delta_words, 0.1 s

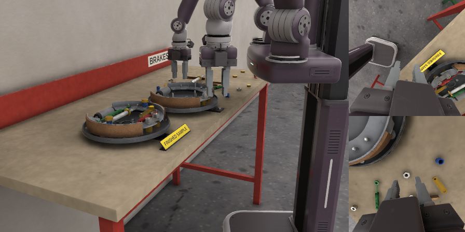R 17 344 1568, 0 100 -1, -90 0 44, 40. L 113 255 954, -1 100 0, -100 -1 -6, 32. Base. Camera 1269, -1 32 95, 100 2 0

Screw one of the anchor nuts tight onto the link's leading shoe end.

R left 2 down 12 away 7 ccw 2 L right 0 B500500500
